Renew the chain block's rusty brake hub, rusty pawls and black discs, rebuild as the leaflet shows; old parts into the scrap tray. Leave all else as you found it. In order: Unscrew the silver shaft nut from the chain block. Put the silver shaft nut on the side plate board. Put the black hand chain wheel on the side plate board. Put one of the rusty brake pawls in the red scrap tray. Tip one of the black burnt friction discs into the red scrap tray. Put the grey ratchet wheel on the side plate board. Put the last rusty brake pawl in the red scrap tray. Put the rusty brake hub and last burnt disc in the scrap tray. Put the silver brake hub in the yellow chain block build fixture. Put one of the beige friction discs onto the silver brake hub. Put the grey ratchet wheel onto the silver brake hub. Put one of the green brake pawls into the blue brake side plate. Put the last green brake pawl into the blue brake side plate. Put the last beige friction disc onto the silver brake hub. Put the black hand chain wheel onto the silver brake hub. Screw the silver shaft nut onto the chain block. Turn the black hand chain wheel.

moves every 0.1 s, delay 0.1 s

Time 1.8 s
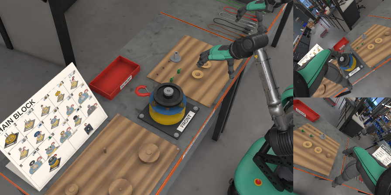C551 R615731543500600500424500565096t515488623i521606624m504606625r487607622l472604602e700706576 L563713456500600500576500435096t515512623i521394624m504394625r487393622l472396602e610719384

hold
R501496499 L501496499
R502487499e495499502 L502488498e504488498
R502477498501500501500e493495502 L503478498501500501500e507476496
R502471499e494488500 L503470498e509467495
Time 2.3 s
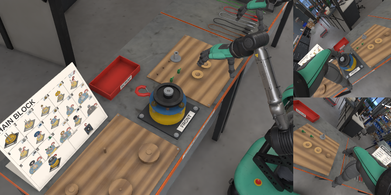C551 R615727543500600500424500565096t515488623i521606624m504606625r487607622l472604602e700706576 L563710456500600500576500435096t515512623i521394624m504394625r487393622l472396602e611718384

R502472499e496485498 L502471499e509465497
R500475500e498484497 L500475500e507467498
R498480501e498485497 L498480502e505471498
R497486502499500499500e499487499 L497486502499500499500e503476497
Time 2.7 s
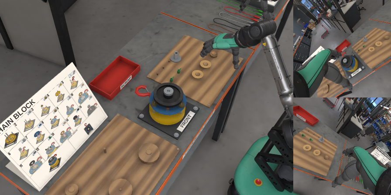C551 R616716543499600501424499565096t515488623i521606624m504606625r487607622l472604602e698701575 L564698456500600501576501435096t515512623i521394624m504394625r487393622l472396602e615704382

R498494502e499493501 L497493503e501483498
R499499502e498499501 L498499502
hold
hold
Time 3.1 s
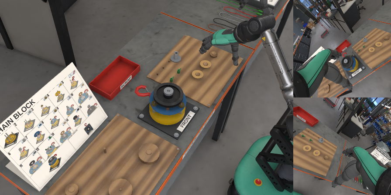C551 R615714543500600500424500565096t515488623i521606624m504606625r487607622l472604602e697697575 L563696456500600500576500435096t515512623i521394624m504394625r487393622l472396602e615697381

R500499500
hold
R501499499 B501501500
B503507501
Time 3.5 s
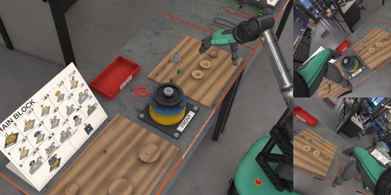C551 R615714543500600500424500565096t515488623i521606624m504606625r487607622l472604602e697698575 L563696457500600500576500435096t515512623i521394624m504394625r487393622l472396602e615697381

B507516503
B511527505
B516537506
B519546508
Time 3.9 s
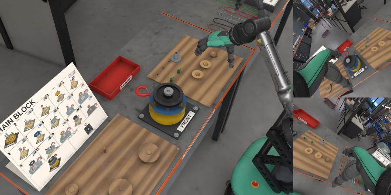C551 R608714539500600500423500564096t515488623i521606624m504606625r487607622l472604602e691698573 L557696452500600500577500436096t515512623i521394624m504394625r487393622l472396602e610697378

B522552509
B524558510
B527563511
B528567512
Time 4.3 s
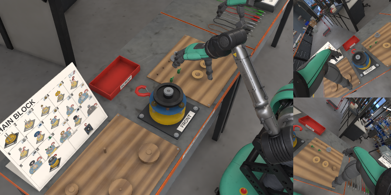C551 R585714526500600500422500562096t515488623i521606624m504606625r487607622l472604602e669698562 L536696437500600500578500438096t515512623i521394624m504394625r487393622l472396602e593697366

B529568512
B529568511
B528566511
B526563511
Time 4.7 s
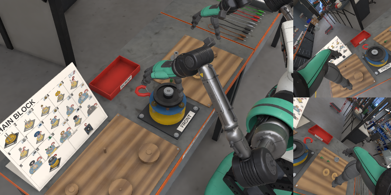C551 R556714508500600500420500559096t515488623i521606624m504606625r487607622l472604602e640698548 L510696418500600500580500440096t515512623i521394624m504394625r487393622l472396602e570697349

B524557510
B522550509
B518542507
B514534506
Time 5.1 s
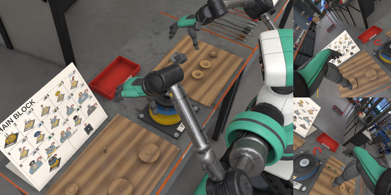C551 R533714493500600500418500557096t515488623i521606624m504606625r487607622l472604602e615698535 L490697402501600500582500443096t515512623i521394624m504394625r487393622l472396602e551697334

B510524504
B506513502
hold
hold
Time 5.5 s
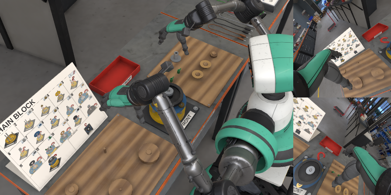C551 R525714487501600500417500556096t515488623i521606624m504606625r487607622l472604602e604698528 L482697395501600500582500443096t515512623i521394624m504394625r487393622l472396602e543697327

hold
hold
hold
hold
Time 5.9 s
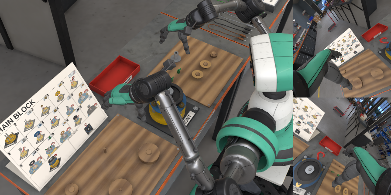C551 R526714488500600500417500556096t515488623i521606624m504606625r487607622l472604602e604698528 L483696396500600500582500443096t515512623i521394624m504394625r487393622l472396602e543697327

L500500499
L501502498501500500500
L500505495502501499500e501507495
L498510492502501498500e502510493
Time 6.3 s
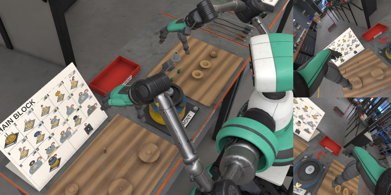C551 R526714488500600500417500556096t515488623i521606624m504606625r487607622l472604602e604698528 L483697396500600501582500443096t515512623i521394624m504394625r487393622l472396602e542698326

L496514490503502498500e501513492
L496518491504503498500e499519491
L497520493505504497500e498522491
L498523497505506497500e496525492
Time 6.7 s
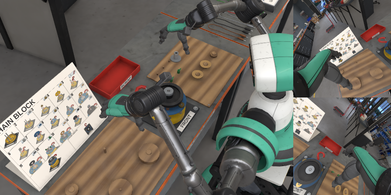C551 R525714488500600500417500556096t515488623i521606624m504606625r487607622l472604602e604698528 L482703392503600506580501441096t515512623i521394624m504394625r487393622l472396602e543704323

L499526502505508497500e494527494
L501528509505510497500e490530497
L503529517505512497500e488529500
L506527525505514497500e484528504
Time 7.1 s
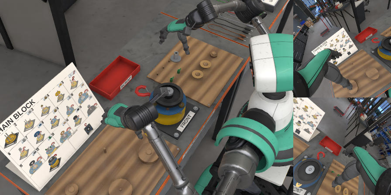C551 R526714488500600500417500556096t515488623i521606624m504606625r487607622l472604602e604698528 L482713395509599512573502432096t515512623i521394624m504394625r487393622l472396602e540715321

L510526532505516498500e481526507
L514522539504519500500e479524512
L519519544503520501500e477520516
Re500500499 L523517547501521502500e476514519
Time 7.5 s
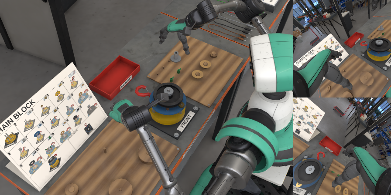C551 R526714488500600500417500556096t515488623i521606624m504606625r487607622l472604602e604698528 L486723408513598516555506417096t515512623i521394624m504394625r487393622l472396602e533725323

L526513547500521503500e476508520
L529509546499521505500e477502522
L531509544499521506500e479498523
L531507538498519506500e483493520
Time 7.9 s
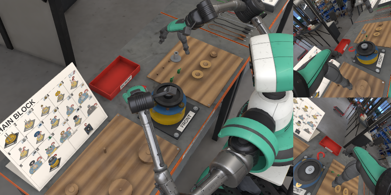C551 R525714488500600500417500556096t515488623i521606624m504606625r487607622l472604602e604698528 L497728427513599511528507404096t515512623i521394624m504394625r487393622l472396602e523729332

L530507533497517506500e485492519
L528506527497515506500e487491519
L524506522497513506500e490490515
L520505517497511505500e493489512
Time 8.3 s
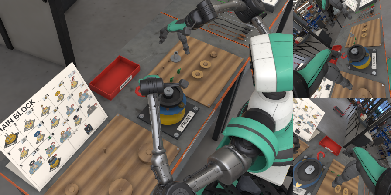C551 R526714488500600500417500556096t515488623i521606624m504606625r487607622l472604602e604698528 L508731439506600504504504400096t515512623i521394624m504394625r487393622l472396602e517726340

L516504512497508504500e495490509
L512503508498506503500e496495508
L507502505499503502500e498496503
L503501502e499499503
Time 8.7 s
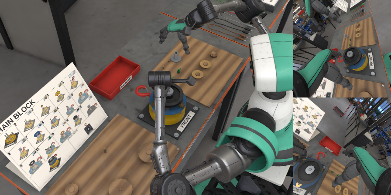C551 R526714488500600500417500556096t515488623i521606624m504606625r487607622l472604602e604698528 L514733444500600500493500400096t515512623i521394624m504394625r487393622l472396602e515723345

Le500499501
hold
hold
hold
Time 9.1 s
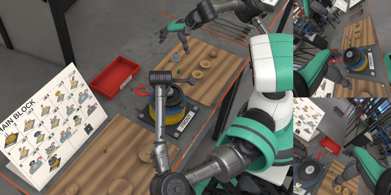C551 R525714488500600500417500556096t515488623i521606624m504606625r487607622l472604602e604698528 L514733444500600500493500400096t515512623i521394624m504394625r487393622l472396602e514722345

Rm500499500
Ri498500500m500488501r500494501l500499500
Ri496500500m500457488r500467498l502482507
Ri495500500m502442464r502438474l505451500
Rm502457455r502445453l507438474
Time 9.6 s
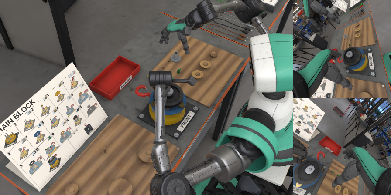C551 R525714488500600500417500556087t515488623i518605624m504575620r487584622l473593607e604698528 L514733444500600500493500400096t515512623i521394624m504394625r487393622l472396602e514722345

Ri498500500m502481466r503470452l505457455
Rl503485459
Rm500498493l500500480 L500499500500501500500
Rm500500495
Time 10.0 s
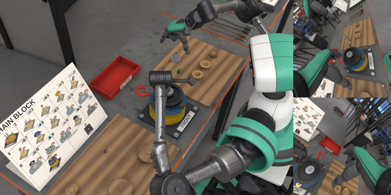C551 R526714488500600500417500556072t515488623i516605624m506544578r490539570l479539563e604698528 L514733444500600500493500400096t515512623i521394624m504394625r487393622l472396602e514722345

Rm500500497r501500498
R500501499498500500500l501500499
R501503496496500500500r500500498
R501505493492500500500r500501498e504501503
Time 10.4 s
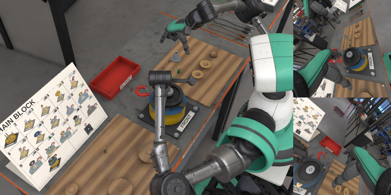C551 R525714488500600498417501556072t515488623i515606624m506544575r491539568l479539560e604698528 L514733444500600500492500400096t515512623i521394624m504394625r487393622l472396602e514722345

R502508489488500500500e507501505
R502509485484500500500e509501506
R504510481480500500500e509505508
R505509478475501499500e511506509
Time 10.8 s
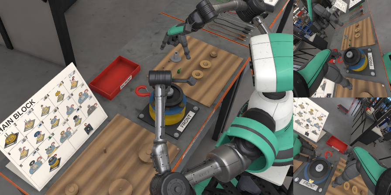C551 R526717482500598481418511556072t515488623i515606624m506544575r490540567l479539560e606699530 L514733444500600500492500400096t515512623i521394624m504394625r487393622l472396602e514722345

R507508475471503498500e512507510
R508504472467505496500e513507510
R511499470463507495500e516508511
R512493469458510492500e518510512
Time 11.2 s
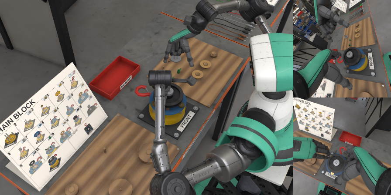C551 R529720470502582443421536550072t515488623i515606624m506544575r490540567l479539560e611701534 L514733444500600500492500400096t515512623i521394624m504394625r487393622l472396602e514722345

R511486471454512490500e519511512
R509478475451515487500e522511512
R507471482448517484500e524512512
R504464491445520480500e526512511
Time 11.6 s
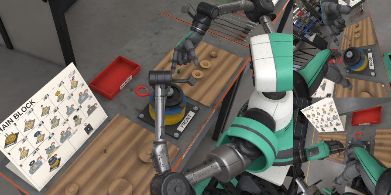C551 R533712457496533406437573528072t515488623i515606624m506544575r490540567l479539560e618705539 L514733444500600500492500400096t515512623i521394624m504394625r487393622l472396602e514722345

R499459503443522477500e527512510
R494459516441523474500e527516510
R488461531439524471500e527515508
R483469546437525468500e529515507
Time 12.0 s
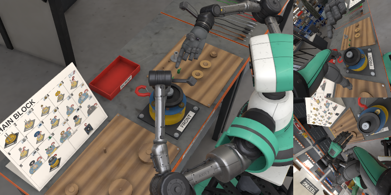C551 R530693460464464414467591476072t515488623i515606624m506544575r490540567l479539560e629710543 L514733444500600500492500400096t515512623i521394624m504394625r487393622l472396602e514723345

R480480560436525466500e530516506
R481491570435525466500e529516504
R483504577435525466500e529516503
R488517579435526467500
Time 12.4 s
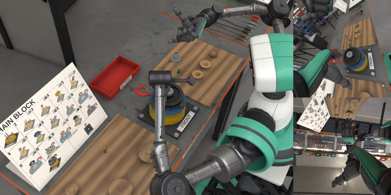C551 R521685487420443481483552416072t515488623i515606624m506544575r490540567l479539560e640715545 L514733444500600500492500400096t515512623i521394624m504394625r487393622l472396602e514722345

R494528578436526468500
R502537572438526470500e523511499 L500500500
R510543563441526471500e520512499
R518548552446525472500e518511498
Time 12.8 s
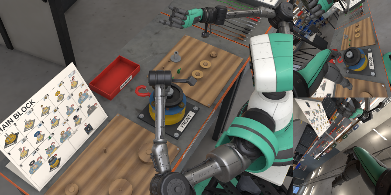C551 R519700519410496543458484411072t515488623i515606624m506544575r490540567l479539560e650720545 L514733444500600500492500400096t515512623i521394624m504394625r487393622l472396602e514722345

R525548539450524473500e516507497
R530545527454523474500e514505497
R534542516459521475500e512504497
R536539507464518476500e510504497
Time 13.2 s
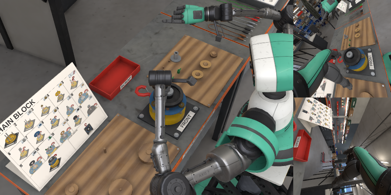C551 R530721534437559550423458453072t515488623i515606624m506544575r490540567l479539560e657723544 L514733444500600500492500400096t515512623i521394624m504394625r487393622l472396602e514722345

R537534499468516477500
R537529494471515478500
R536523491475513480500
R534519489479511482500
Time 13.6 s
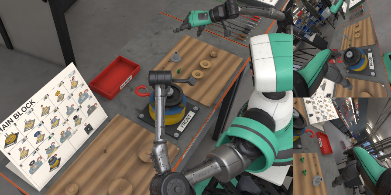C551 R546736533470591527405472488072t515488623i515606624m506544575r490540567l479539560e662725543 L514733444500600500492500400096t515512623i521394624m504394625r487393622l472396602e514722345

R530514489482508484500
R526511489485506486500
R522507491489505488500
R517505492492504491500
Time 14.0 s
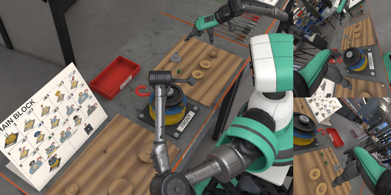C551 R559742528492599506400492504072t515488623i515606624m506544575r490540567l479539560e665725542 L514733444500600500492500400096t515512623i521394624m504394625r487393622l472396602e514722345

R511503495495503493500
R506501497497501496500
hold
hold
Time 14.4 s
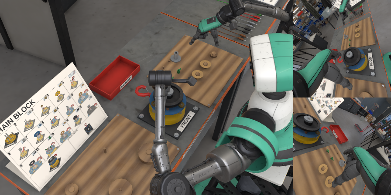C551 R564743525500600500400500507072t515488623i515606624m506544575r490540567l479539560e665725542 L514733444500600500492500400096t515512623i521394624m504394625r487393622l472396602e514722345

hold
R500500500 Li500499500
Lt500505498i500493497m500497498r500499500
Lt500513493i500485492m500489494r500493496l500497498
Lt500519488i500480487m500483489r500487492l499491494
Lt500519487i500482486m500483488r500484489l498483486
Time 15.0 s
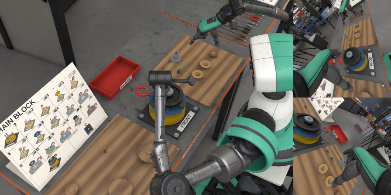C551 R564743525500600500400500507072t515488623i515606624m506544575r490540567l479539560e665725542 L514733444500600500492500400096t515520619i521386621m504387621r487389619l472394601e514722345

Lt499512489i500489490r500484488l498483484
Lt500506493i500494493m500492493
Lt500502497r500493494l499494493
Lr500497497
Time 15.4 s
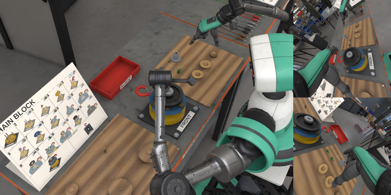C551 R564743526500600500400500507072t515488623i515606624m506544575r490540567l479539560e665725542 L514733444500600500492500400096t515536606i521371608m504372610r487371607l470377585e514722345

Rt500504501i500496501 L501501502500505500500t500499501i500501500m500500501r500502501l500501502
Rt500510501i500491501 L503504509500518500500t500492506i500505504m500503502
Rt500511501i500488501 L505506517500531500500t500498502i500501501m500501500
Rt500513500i500487500 L505509522500541500500t500490506i500505503m500503501
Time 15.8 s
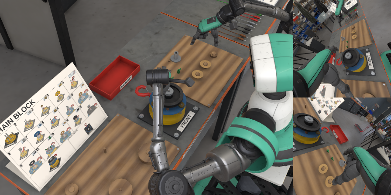C551 R564743525500600500400500507061t515495624i515598625m506544575r490540567l479539560e665725542 L515734446500600500477500403096t515533609i521373609m504372610r487372607l470377586e513723347

Rt500512500i500487500 L506509525500546500500t500502499i500499500m500500501e482503547
Rt500512500i500487500 L506510525500548500500t500498502i500501501m500501501e484502554
Rt500514500i500487500 L507510525500548500500t500490506i500506504m500504502e488501557
Rt500512500i500493500 L506511523500548500500t500503498i500499500m500500501
